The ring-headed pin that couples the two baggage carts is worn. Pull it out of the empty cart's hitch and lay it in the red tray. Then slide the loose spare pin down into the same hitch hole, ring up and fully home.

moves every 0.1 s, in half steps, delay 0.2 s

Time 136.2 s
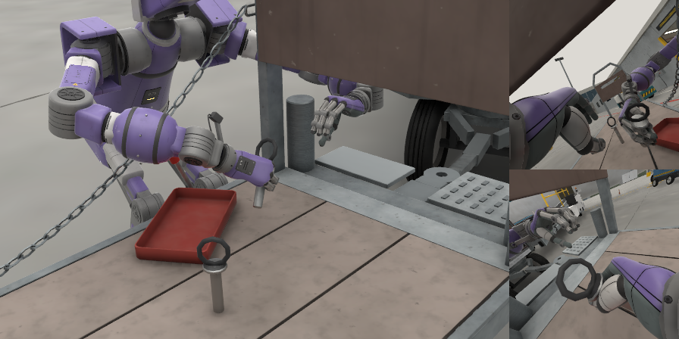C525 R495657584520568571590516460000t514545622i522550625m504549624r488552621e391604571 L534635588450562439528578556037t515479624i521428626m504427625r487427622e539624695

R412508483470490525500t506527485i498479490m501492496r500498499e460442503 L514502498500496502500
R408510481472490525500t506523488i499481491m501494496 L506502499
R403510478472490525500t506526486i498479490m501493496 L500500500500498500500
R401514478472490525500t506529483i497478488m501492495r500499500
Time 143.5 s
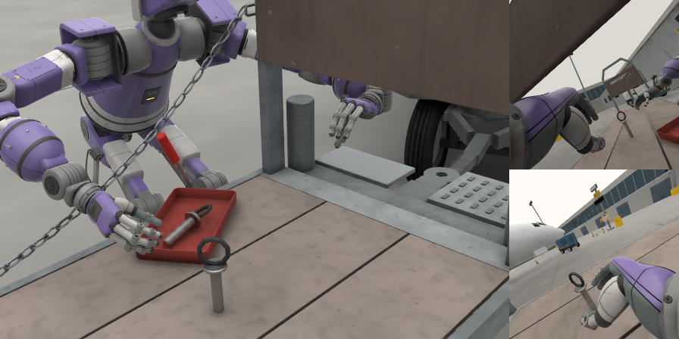C525 R444653512589546505510492401056t515511624i521582626m504582625r487583622e353604579 L540636587452561437522578559034t515478624i521429626m504428625r488428622e539623695

R525536445510512486500
R518524462507508491500
R512514478503506495500
R506506489
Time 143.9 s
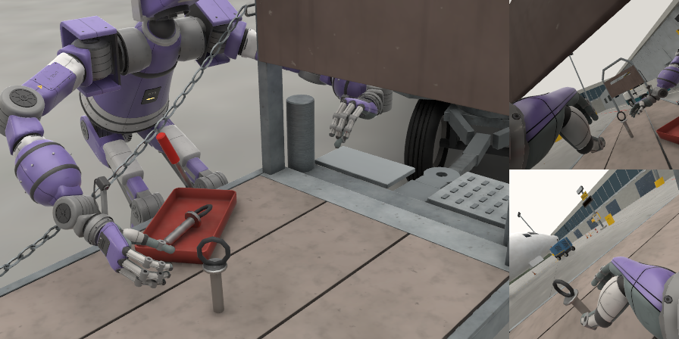C525 R450661500594535502502499400056t515511624i521582626m504582625r487583622e368610575 L540636587452561437522578559034t515478624i521429626m504428625r488428622e539623695

hold
hold
hold
hold
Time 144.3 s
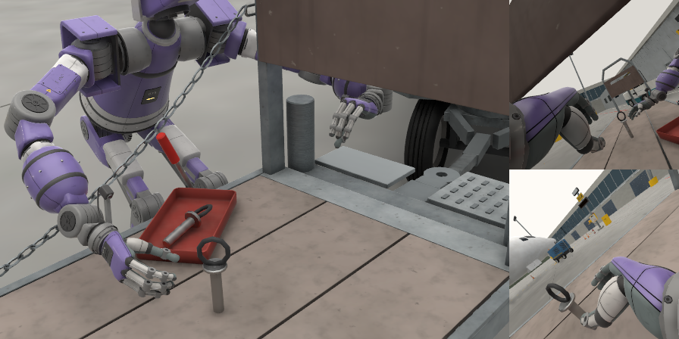C525 R451662498594534500500500400056t515511624i521582626m504582625r487583622e369611574 L540636587452561437522578559034t515478624i521429626m504428625r488428622e539623695

R510506500
R526510500
R546516498502500500500
R560522498
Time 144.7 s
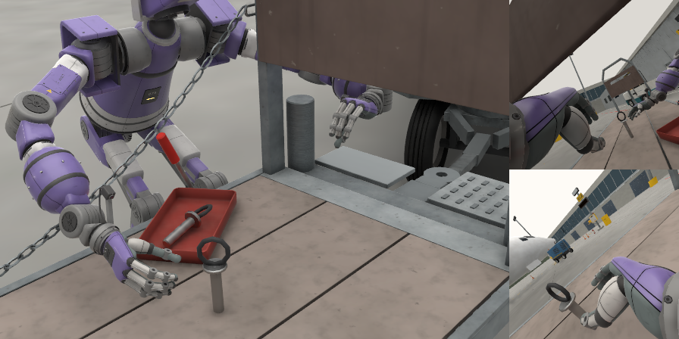C525 R454663498594534500500500400056t515511624i521582626m504582625r487583622e371612574 L540636587452561437522578559034t515478624i521429626m504428625r488428622e539623695

R567524499
R560524498
R557520499
R555520499t500504500i500497500m500497500r500497500
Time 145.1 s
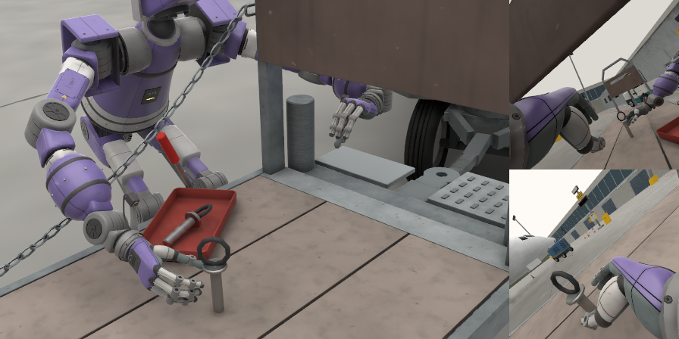C525 R466667497594534500500501400056t515511624i521582626m504582625r487583622e383617574 L540636587452561437522578559034t515478624i521429626m504428625r488428622e539623695

R544516499t500506500i500492500m500492500r500492500
R530512499i500490500m500489500r500489500
R516506499t500505500i500495500m500495500r500495500
Rt500504500i500496500m500496500r500496500
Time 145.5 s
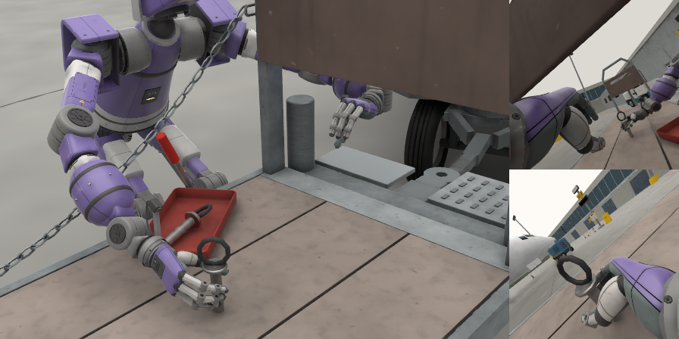C525 R476671498594534500500501400044t515516624i521575626m504575625r487576622e394621575 L540636587452561437522578559034t515478624i521429626m504428625r488428622e539623695

Rt500504500
Rt500504500i500496500m500495500r500495500
Rt500504500i500494500m500495500r500495500 L500500500
Rt500504500i500494500m500495500r500495500
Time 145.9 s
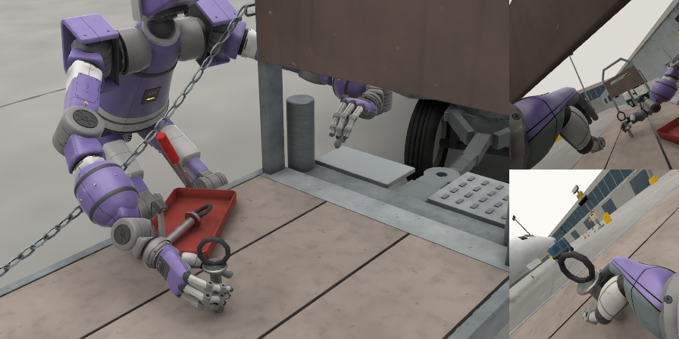C525 R477671497594534500500501400036t515521624i521571626m504571625r487572622e394621575 L541636587452561437522578559034t515478624i521429626m504428625r488428622e539623695

Rt500504500i500494500m500495500r500495500
Rt500504500i500494500m500495500r500495500
Rt500505500i500494500m500495500r500494500
Rt500505500i500494500m500495500r500494500
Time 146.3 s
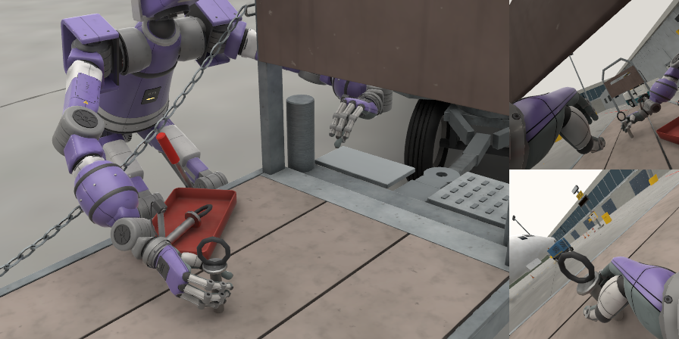C525 R476671497594534500500501400024t515525624i521564626m504565625r487565622e394621575 L540636587452561437522578559034t515478624i521429626m504428625r488428622e539623695

Rt500505500i500493500m500495500r500494500
Rt500505500i500493500m500495500r500494500
Rt500505500i500493500m500495500r500499500
Rt500505500i500495499m500495500
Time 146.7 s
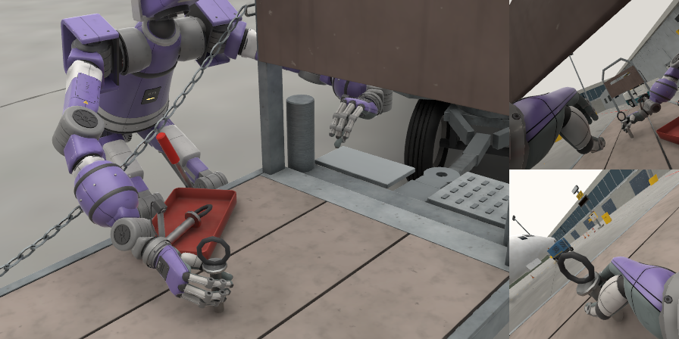C525 R476671497594534500500501400011t515531624i521556626m504558625r487559622e394621575 L540636587452561437522578559034t515478624i521429626m504428625r488428622e539623695

Rt500505500m500495500
Rt500501500i500497499m500497500r500499500
Rt501515495i499490497m500497498r501497499
Rt503528487i498482492m501494496r501495498
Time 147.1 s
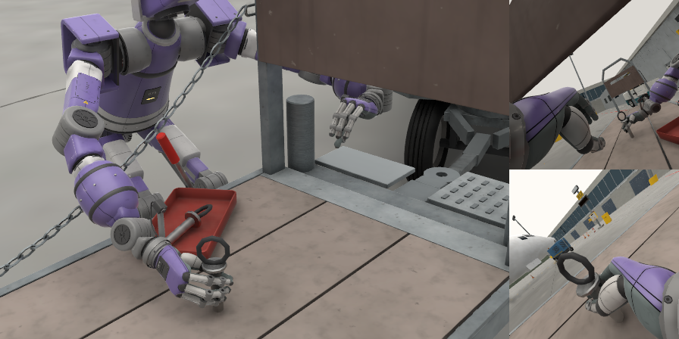C525 R476671497594534500500501400003t515535625i521552626m504553626r487559622e394621575 L540636587452561437522578559034t515478624i521429626m504428625r488428622e539623695

Rt505537479i497475487m501491494r501494498
R500498500t505534482
R500488498t505530484r500495498
R500474498i497477487m500496498r500495498
